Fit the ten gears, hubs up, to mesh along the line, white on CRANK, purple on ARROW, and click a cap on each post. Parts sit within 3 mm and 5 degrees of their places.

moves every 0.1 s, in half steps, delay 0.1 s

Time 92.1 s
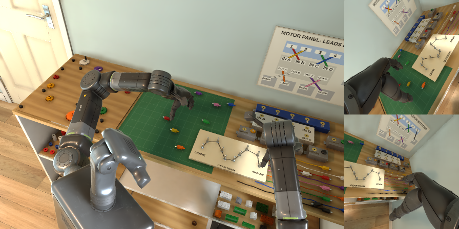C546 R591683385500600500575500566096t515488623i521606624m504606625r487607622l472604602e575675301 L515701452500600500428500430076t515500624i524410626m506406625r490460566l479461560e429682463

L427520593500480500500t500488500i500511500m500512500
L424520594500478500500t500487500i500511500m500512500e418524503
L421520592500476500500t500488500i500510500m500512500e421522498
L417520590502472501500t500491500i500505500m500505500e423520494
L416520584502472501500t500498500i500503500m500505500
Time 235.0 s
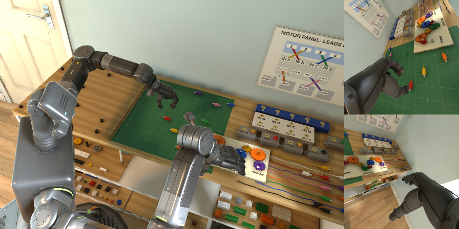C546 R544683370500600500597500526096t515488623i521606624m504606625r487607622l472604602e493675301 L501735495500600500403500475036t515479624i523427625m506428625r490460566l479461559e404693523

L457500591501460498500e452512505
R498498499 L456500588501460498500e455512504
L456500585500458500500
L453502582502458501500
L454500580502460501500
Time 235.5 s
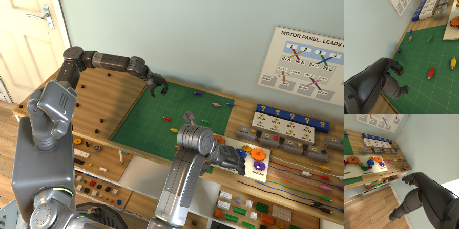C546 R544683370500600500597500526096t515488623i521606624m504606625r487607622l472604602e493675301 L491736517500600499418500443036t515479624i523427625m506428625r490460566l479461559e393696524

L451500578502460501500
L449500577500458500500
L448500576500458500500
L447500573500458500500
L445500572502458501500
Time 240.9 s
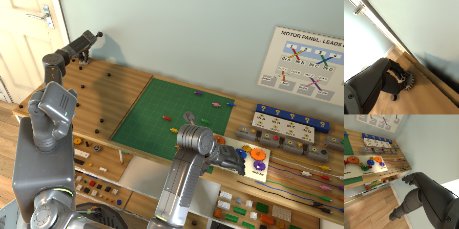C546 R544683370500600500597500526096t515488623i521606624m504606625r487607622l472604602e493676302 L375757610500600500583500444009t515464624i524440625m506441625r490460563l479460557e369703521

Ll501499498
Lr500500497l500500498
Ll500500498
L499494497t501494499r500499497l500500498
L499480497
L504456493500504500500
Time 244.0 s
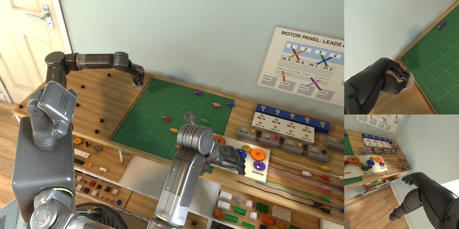C546 R544683370500600500596500526096t515488623i521606624m504606625r487607622l472604602e493676302 L468740537500600500446500416009t515464624i523439625m506441625r490458556l478458551e377701523

L571498424500542500500
L571498424498542499500
L572496423498542499500
L572496423499540497500e564490503
L572496420501540498500
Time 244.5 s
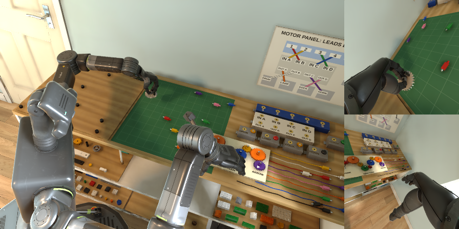C546 R544683370500600500597500526096t515488623i521606624m504606625r487607622l472604602e493676302 L486740519499600500420499440009t515464624i523439625m506441625r490458556l478458551e392700524

L574496417501542498500
L573496414500542500500
L575498410500542500500
L577498409500542500500e586490483
L580496406498542499500
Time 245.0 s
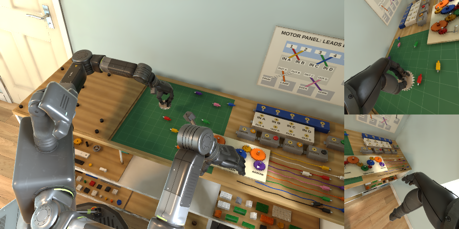C546 R544683370500600500597500526096t515488623i521606624m504606625r487607622l472604602e493676302 L505740499499600500404499471009t515464624i523439625m506441625r490458556l478458551e411698522

L580496404499540497500
L578496403499536497500
L576498402500536500500m500504498r499499499
L578496403500534500500e593494450
L578498403500530500500e593494443
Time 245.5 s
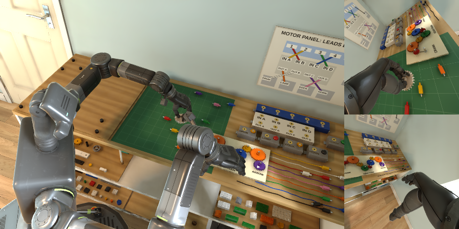C546 R544683370500600500597500526096t515488623i521606624m504606625r487607622l472604602e493676302 L525740476499600500400499504008t515464624i523439625m506441624r490457556l478458551e434697513

L575498403499522497500e590494436
L568502411499514497500
L558504423
L544512442
L530518460
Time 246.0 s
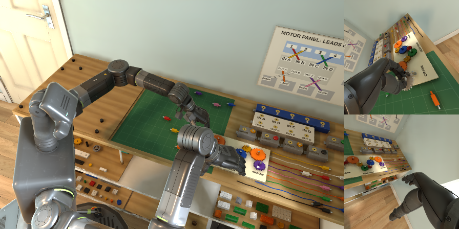C546 R544684370500600500597500526096t515488623i521606624m504606625r487607622l472604602e493676301 L542741454499600500402499518008t515464624i523439625m506441624r490457556l478458551e452697499

L518520476
L507520488
L502516497
L499512502
L497506501
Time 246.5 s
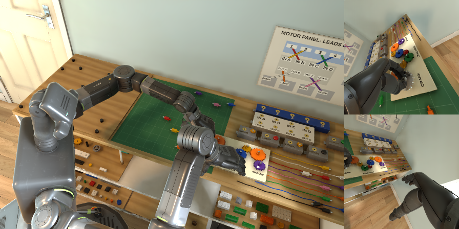C546 R544683370500600500597500526096t515488623i521606624m504606625r487607622l472604602e493676301 L546746450500600500402500517008t515464624i523439625m506441624r490457556l478458551e455699496

L497502501
hold
hold
L497498501
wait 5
L496498502
hold
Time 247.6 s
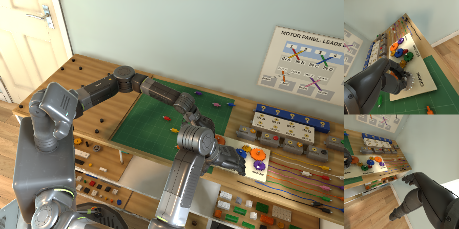C546 R544683370500600500597500526096t515488623i521606624m504606625r487607622l472604602e493676301 L546747450500600500402500517008t515464624i523439625m506441624r490457556l478458551e455700496

L496498502
hold
hold
L497500501
L497502501
L496506500
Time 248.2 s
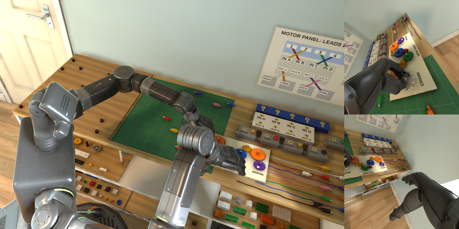C546 R544683370500600500597500526096t515488623i521606624m504606625r487607622l472604602e493676301 L546748450500600500402500517008t515464624i523439625m506441624r490457556l478458551e455700497

L496510500
L497514501
L497518501
L497524501
L497522501
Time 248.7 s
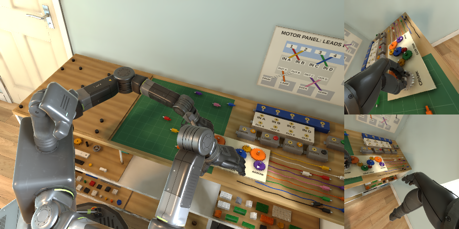C546 R544684370500600500597500526096t515488623i521606624m504606625r487607622l472604602e493676301 L546752450500600500402500517008t516464624i523439625m506441624r490457556l478458551e455702497

L497516501
L496510500
hold
L497500501t499495499
hold
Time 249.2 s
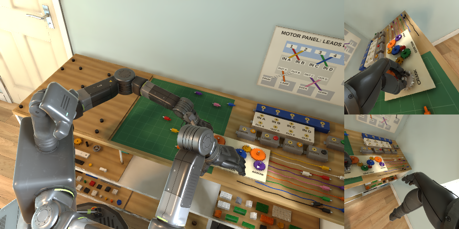C546 R544683370500600500597500526096t515488623i521606624m504606625r487607622l472604602e493676301 L546754450500600500402500517008t515464623i523439625m506441624r490457556l478458551e455703497

hold
hold
L497502501t500497499i500501500m500502499
L497506501t501500500i500501500m500501500
Lt500501500i500499500m500499500
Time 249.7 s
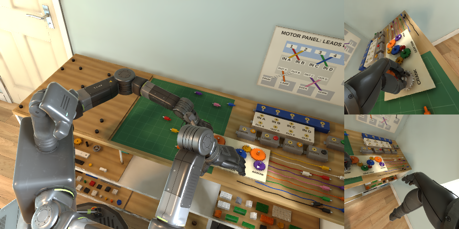C546 R544683370500600500597500526096t515488623i521606624m504606625r487607622l472604602e493676301 L546755450500600500402500517009t515464624i524438625m506440625r490457556l478458551e455704497

Lt500502500i500498500m500498500
L497492501t500503500i500497500m500498500e504490498
L497480501t500503500i500497500m500497500
L498460499t500510500i500492500m500491500r500501504l501502502
L494442501t500511500i500491500m500490500r500501503l500501502
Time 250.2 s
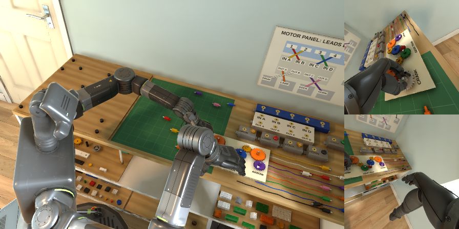C546 R544683370500600500597500526096t515488623i521606624m504606625r487607622l472604602e493676302 L546752450500600500402500517020t515469624i524433625m506435625r490458556l478459551e455702497

L484422518500496500500t500509500i500494500r500502507l501502505
L467414541500490500500t500505500r500501504
L446432567500484500500
L431462587500480500500r500500502l500500502e432478559
L422486597500478500500
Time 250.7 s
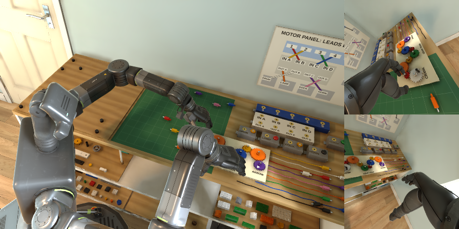C546 R544683370500600500596500526096t515488623i521606624m504606625r487607622l472604602e493676302 L537737461500600500400500508035t515478624i524427625m506428625r490459563l479461556e445695506

L421494599500478500500r500500502l500500502
L420500596499476502500r500500502
L421500595501476503500l500500502
L420498596501474503500e411502541
L419496595500474500500l501500501e407502536
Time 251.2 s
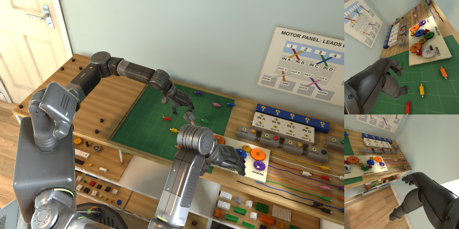C546 R544683370500600500597500526096t515488623i521606624m504606625r487607622l472604602e493676302 L517737485500600500401500488036t515479624i524427625m506428625r490459565l478461559e423696519

L417496594500472500500e403504531
L417498594500472500500
L418498592502470501500
L416498591501470503500
L415498590499470502500
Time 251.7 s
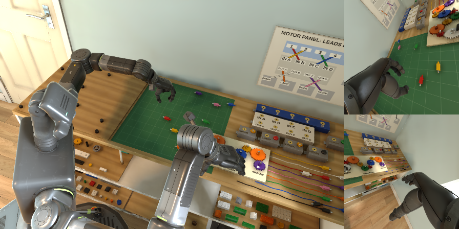C546 R544683370500600500597500526096t515488623i521606624m504606625r487607622l472604602e493676302 L497736508500600500407500464036t515479624i524428625m506428625r490459566l479461560e399698524

L415498590500470500500
L413498589502468501500
L412498587502468501500
L411496585500468500500
L409496584500468500500
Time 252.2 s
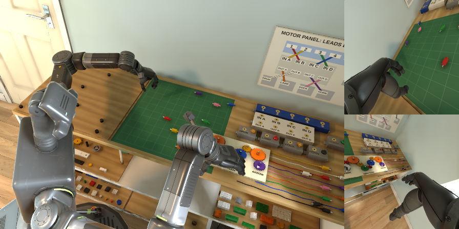C546 R544683370500600500597500526096t515488623i521606624m504606625r487607622l472604602e493676302 L476737530500600500419500441036t515479624i524428625m506428625r490459566l479461560e378701523

L407496583500468500500
L407498581502468501500
L407496581502468501500e439514480
L405496579502468501500e445518479
L403498578500468500500e448518477
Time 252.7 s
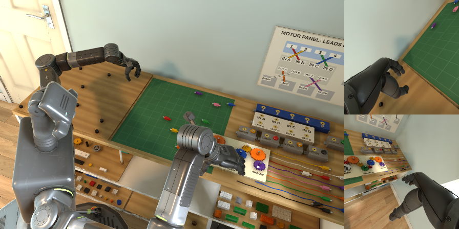C546 R544683370500600500597500526096t515488623i521606624m504606625r487607622l472604602e493676302 L453736551500600500439500421036t515479624i524427625m506428625r490459566l479461560e361704518

L403498576500468500500e453514477
L399498574500468500500
L400496572500468500500
L400496572502470501500
L399496571502470501500
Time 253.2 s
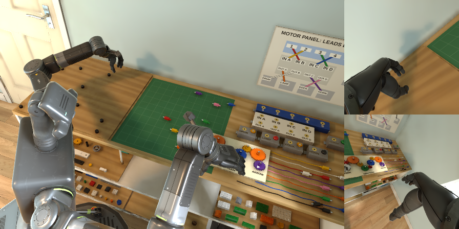C546 R544683370500600500597500526096t515488623i521606624m504606625r487607622l472604602e493676302 L428736569500600500462500408036t515479624i524427625m506428625r490459566l479461560e350707512

L400496569502472501500e475506484
L398496568500472500500e477512483
L396496567500474500500
L395500566502474501500
L397496565502474501500
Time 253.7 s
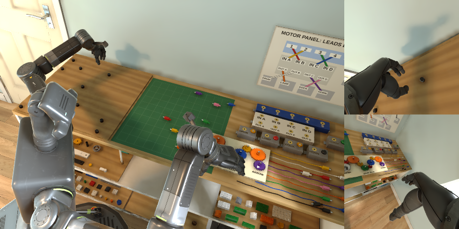C546 R544683370500600500597500526096t515488623i521606624m504606625r487607622l472604602e493676302 L403736586500600500484500401036t515479624i524427625m506428625r490459566l479461560e345708508

L396496564502474501500
L393496565500476500500
L394496563500478500500e507500504
L397498562502480501500e514500511
L398500561502482501500e519498512
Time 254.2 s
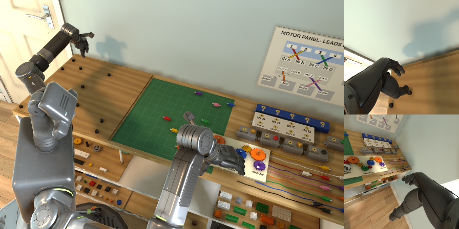C546 R544683370500600500596500526096t515488623i521606624m504606625r487607622l472604602e493676302 L377736602500600499504499400036t515479624i524427625m506428625r490459566l479461560e345707509

L399516559502486501500
L410534552502490501500
L435550539
L458558525
L478554512
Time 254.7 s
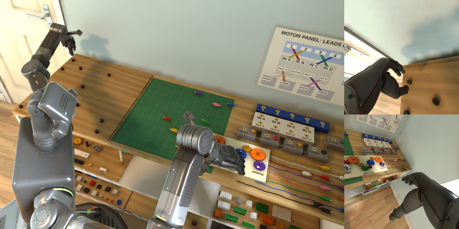C546 R544683370500600500597500526096t515488623i521606624m504606625r487607622l472604602e493676302 L358746613500600499511499401036t515479624i524427625m506428625r490459566l479461560e350707512

L491544504
L498530499
L500520500
L501514498
L501510498
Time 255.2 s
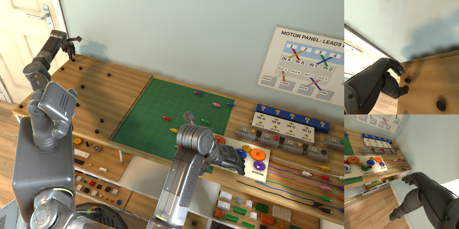C546 R544683370500600500597500526096t515488623i521606624m504606625r487607622l472604602e493676302 L356754614500600500511500401036t515479624i524427625m506428625r490459566l479461560e350709512

hold
hold
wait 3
L502496497
L503496495
hold
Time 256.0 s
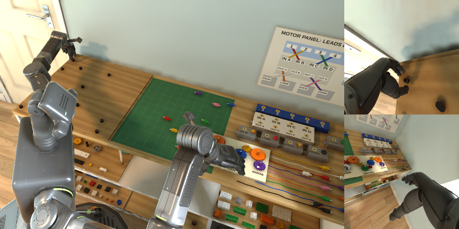C546 R544683370500600500597500526096t515488623i521606624m504606625r487607622l472604602e493676302 L357755614500600500511500401036t515479624i524427625m506428625r490459566l479461560e350710512

hold
hold
L501508498t500498500i500502500m500502500
L500518500t500493500i500508500m500508500
L500520500t500489500i500511500m500511500
L500516500t500490500i500511500m500510500
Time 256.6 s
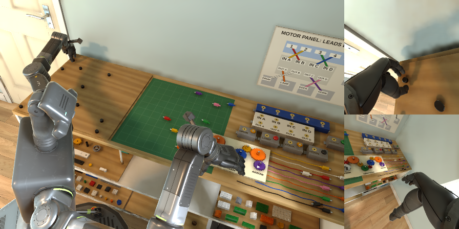C546 R544683370500600500597500526096t515488623i521606624m504606625r487607622l472604602e493676302 L357757614500600500511500401027t515474624i524432625m506433625r490459566l479461560e350711512

L501508498t500498500i500501500m500501500
Lt501494499i499503499m500502499r500500498l500500498
Lt501493498i499503499m500503499r500500497
Lm500504499l501500497
Lr500500497
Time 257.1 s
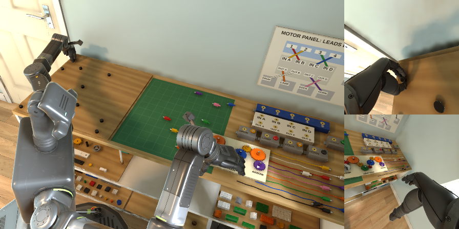C546 R544683370500600500597500526096t515488623i521606624m504606625r487607622l472604602e493676302 L357759614500600500511500401012t515467624i523440625m506439625r490459563l479461558e351711512

Lm500503499r500500497l501500498
Ll500500498
Lt500494499i500503499r500500497l500500498
Ll500500498
hold
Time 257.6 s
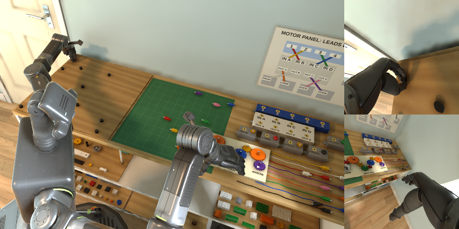C546 R544683370500600500597500526096t515488623i521606624m504606625r487607622l472604602e493676302 L357759614500600500511500401011t515466624i523440625m506440625r490460560l479461554e351711512

Lm500504499r500499498l500499498
hold
hold
Lr500499499l500499499
hold
hold
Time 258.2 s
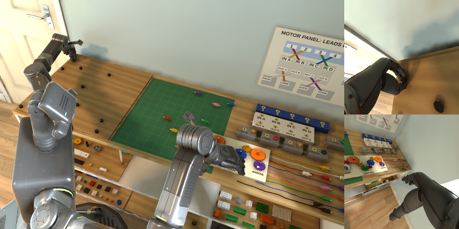C546 R544683370500600500597500526096t515488623i521606624m504606625r487607622l472604602e493676302 L357759614500600500511500401011t515466624i524440625m506440625r490458557l478459552e351711512

Lr499499499l500499499
hold
hold
L499488497
L499470497
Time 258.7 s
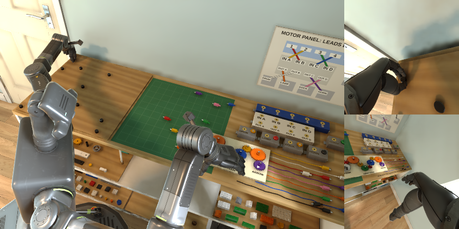C546 R544683370500600500597500526096t515488623i521606624m504606625r487607622l472604602e493676302 L357759614500600500511500401011t515466624i524440625m506440625r489457556l478458551e351711512

L509440494500504500500
L521418485500510500500
L546412468500514500500
L569426454500516500500e476498482
L590456443500518500500e476510482
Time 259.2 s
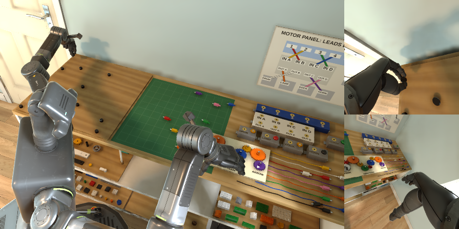C546 R544683370500600500597500526096t515488623i521606624m504606625r487607622l472604602e493676302 L363743611500600500505500400011t515466624i524440625m506440625r489457556l478458551e347708510

L601482438500518500500
L607496435500520500500
L605498434500522500500
L607500432498524499500
L605500431498524499500
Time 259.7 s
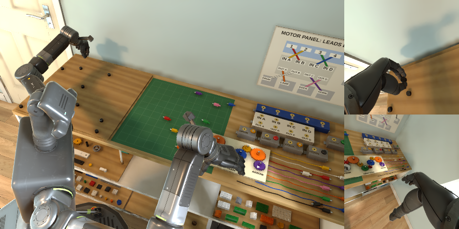C546 R544683370500600500597500526096t515488623i521606624m504606625r487607622l472604602e493676302 L387740596499600501488501401011t515466624i524440625m506440625r489457556l478458551e343709507

L605498431498524499500
L605498431498524499500t501493498m500505498r500499500e514502511
L604498429498526499500e519500515
L603496430498526499500e521498516
L600498428500526500500e523494517
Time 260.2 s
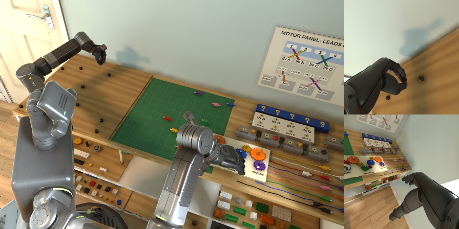C546 R544683370500600500596500526096t515488623i521606624m504606625r487607622l472604602e493676301 L413740579500600500467500405011t516466624i524440625m507440625r490457556l478458551e345709509

L601496426500526500500e530496519
L600498424500528500500
L599498425498528499500
L597494424499528497500
L594498422500528500500
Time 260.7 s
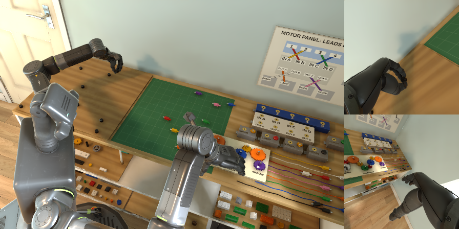C546 R544683370500600500597500526096t515488623i521606624m504606625r487607622l472604602e493676302 L438740562500600500447500415011t516466624i524440625m507440625r490457556l478458551e353707514

L595498418500528500500
L595498418500528500500
L595498418498528499500
L593498417498528499500
L589496415500528500500
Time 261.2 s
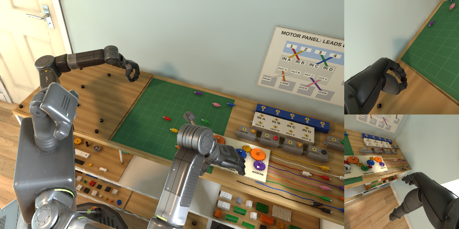C546 R544683370500600500597500526096t515488623i521606624m504606625r487607622l472604602e493676302 L462740543500600500428500430011t516466624i524440625m507440625r490457556l478458551e368703520

L588496413501528498500
L586496412501528498500e579482517
L586496412500528500500e583478515
L585496410500526500500e586478510
L584498409498526499500e589480504
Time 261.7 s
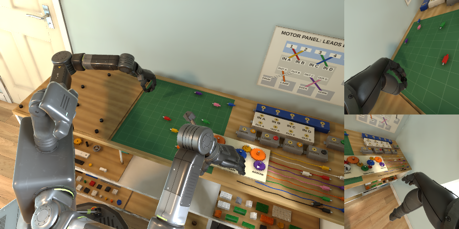C546 R544683370500600500596500526096t515488623i521606624m504606625r487607622l472604602e493676302 L484740522499600500414500449011t516466624i524440625m507440625r490457556l478458551e387699524

L584498409498524499500e591482498
L582496408501524498500
L579498405501524498500
L579498405501524498500
L579496405498522499500
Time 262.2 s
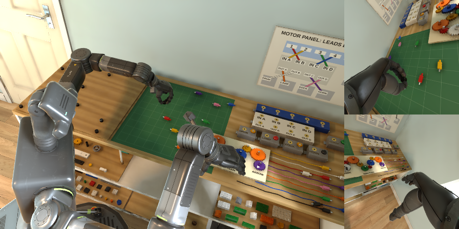C546 R544683370500600500596500526096t515488623i521606624m504606625r487607622l472604602e493676302 L504740500500600500405500468011t516466624i524440625m507440625r490457556l478458551e410696522

L579496405500520500500e597488469
L578498403500520500500e597484462
L575496403501520498500
L574496402498518499500
L574496402498516499500
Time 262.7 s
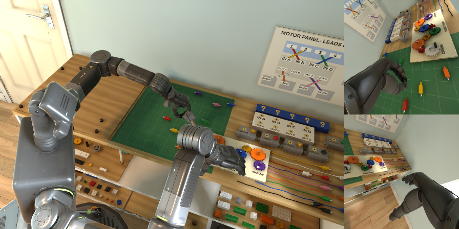C546 R544683370500600500597500526096t515488623i521606624m504606625r487607622l472604602e493676302 L524740477499600500401499485011t516466624i524440625m507440625r490457556l478458551e434693513

L573498404500512500500
L570500407501508498500e583496432
L560502420e568494437
L549508434
L534512453
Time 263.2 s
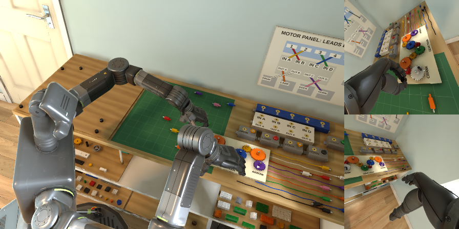C546 R544684370500600500597500526096t515488623i521606624m504606625r487607622l472604602e493676302 L541741455499600500400499493011t516466624i524440625m507440625r490457556l478458551e453693498

L523518467
L512518484
L504518493
L499514497t499493498i500502500m499505498
L498510499
